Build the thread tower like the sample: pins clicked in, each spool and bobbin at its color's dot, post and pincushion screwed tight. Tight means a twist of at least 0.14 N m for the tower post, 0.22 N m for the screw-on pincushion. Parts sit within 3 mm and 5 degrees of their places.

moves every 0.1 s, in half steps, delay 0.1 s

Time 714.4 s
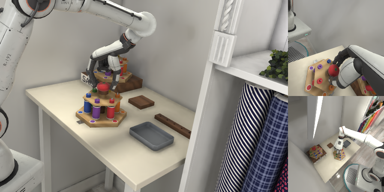C524 R473615517500600500405500531051t522526677i534599678m509598678r486557594l470555585e431529444

Rt500510499i500498500m500495499r500501498l500500498
Rt501516497i499495498m500492498r500500496l501500496
Rt501517497i499493498m500491497r500500496
R501500498500510500500t501517497i499491498m500490497r500500496l501501496
R499498497500524500500r500500496l501501496
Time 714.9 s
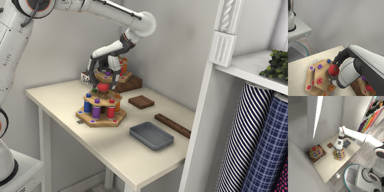C524 R474615517500600500405500531048t522529677i534598678m509598678r486557590l470555581e431529444

R499500497500552500500r500500496
R500500500501580498500r500501496l500501497
R501500498503594499500r500501496l500501497
R499500497503598499500
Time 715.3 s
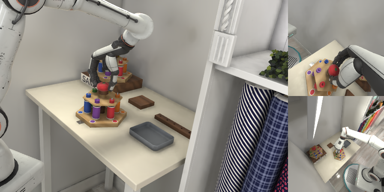C524 R474615517500600499429501570048t521529677i534598678m509598678r486557585l470557576e421523433

R499500496503592499500r499501497l500501497
R499500496503582497500
R499502496503574497500r499502498
R499500496501566496500t503517497r500502498l500501499
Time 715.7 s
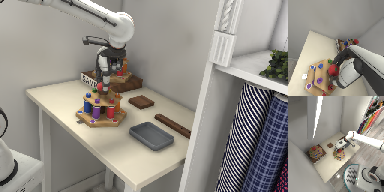C524 R474614518499600499479501598048t521529677i534598678m509598678r486558581l470558573e409520424

R499502496501556498500
R499502496501550498500r500502499
R499502496501546498500
R497502497501544498500
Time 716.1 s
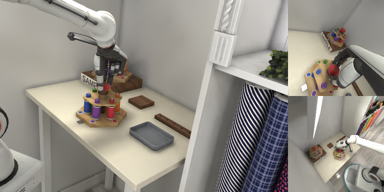C524 R474614518499600500528501596048t522529677i534598678m509598678r486561580l469559572e398520414

R497502497501542498500
R499502497499542497500
R499502497499540497500
R497502497500540500500
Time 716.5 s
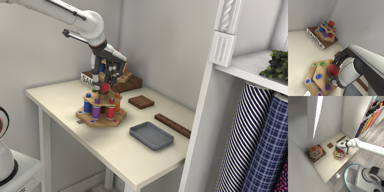C524 R474614518499600500557501582048t522529677i534598678m509598678r486561580l469559572e396521410

R497502497500540500500
R497502497498540499500
R497502497498544499500
R497502497498550499500
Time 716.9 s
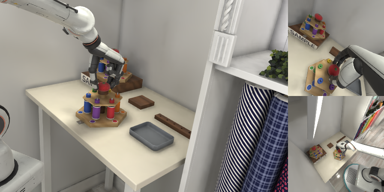C524 R475614517499600500579500561048t522530676i534599678m509598678r486561580l469559572e397521410

R499502497498552499500
R499502497498554499500
R499502497498570499500
R499502497497590501500
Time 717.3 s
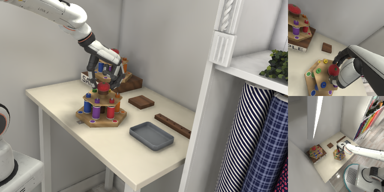C524 R475614517500600501597500524048t523530677i534599678m509598678r486561580l469559572e401520415

R499500497497600501500
R499500497497604501500
R499500497497604501500
R501500498497606501500
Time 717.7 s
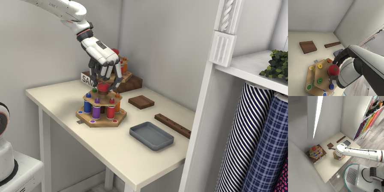C524 R475615517500600502592501460048t523529677i534598678m509598678r486561580l469559572e407521430

R501498498497606501500
R501498498497608501500
R499498497497608501500
R499498497499606502500
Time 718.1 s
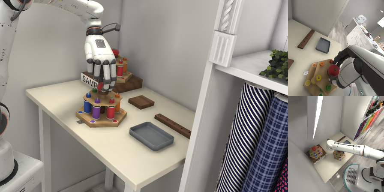C524 R474615517501600501534501406048t522529677i534598678m509597678r486561580l469559572e417528452

R501498498499608502500
R501498498501608503500
R500498500501600503500
R501498498501592503500
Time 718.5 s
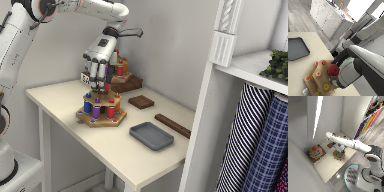C524 R474615517501600500447501415047t521529677i534598678m509598678r486561580l469559572e431536461

R501498498502586501500
R501498498502574501500
R501498498502560501500
R501498498504534501500
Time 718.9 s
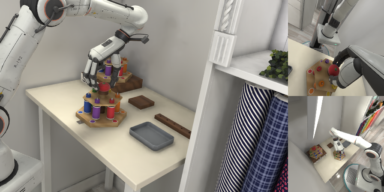C524 R474615517501600499411500455047t521529677i534598678m509598678r486561580l469559572e435536457

hold
hold
Rt502515497i499493498m499491497
R501498498500498500500t501507499i499497499m500496499
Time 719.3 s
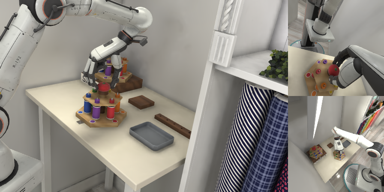C524 R474615517500600500405500469048t521529677i534598678m509598678r486561580l469559572e435535455

R501498498500494500500t500499500i500501500m501500500
R501498498500488500500t500499500m500501500
R501498496500468500500t500498500i500501500m500502500
R501498496500446500500t500498500i500502500m500502500
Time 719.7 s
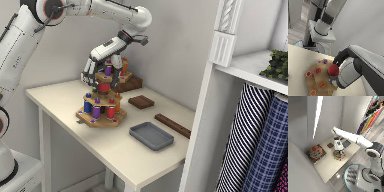C524 R474615517500600500408500462051t522527677i534600678m509600679r486561580l469559572e435535456

R499500497498426499500t500496500i500504500m500503500
R499500497498414499500t500494500i500509500m500511499r500497504l501498505
R498498499498406499500t500497500m500509499r500496506l500498504
R499498497498400499500m500505500r500499507l501497508
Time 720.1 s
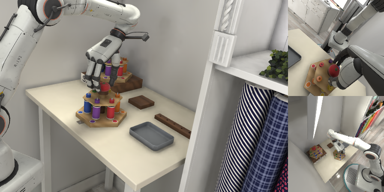C524 R474615517499600501451501413066t521522677i534608678m509610678r486558584l469557576e430536461

R501498498499396497500t500501500r500499505l500499505
R501498498499394497500m500499500l500500504
R498498499499396497500r500500503l500500502
R500498500499396497500r500500503l501499503
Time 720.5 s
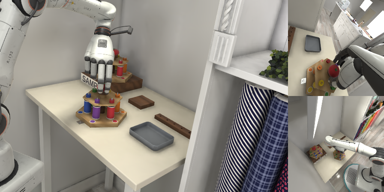C524 R474615516499600501518501402066t521523677i534609678m509610678r486557589l469556581e421531457

R500498500501396498500r500500503l501500502
R498498499501398498500r500500503l501500502
R496498499501398498500
R498498499503396499500
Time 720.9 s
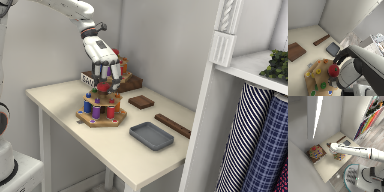C524 R475615517499600499588500452065t521523677i534609678m509610678r486557593l470556584e409522435

R498498499503398499500
R496498499503400499500
R496498501504414499500
R498496499504430499500
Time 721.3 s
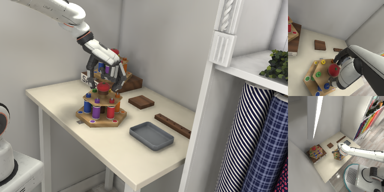C524 R474615517499600498599501516065t521523677i534609678m509610678r486558593l470556585e403520419

R498496499504440499500
R498498499503444499500
R500498500503452499500
R500498500504458499500
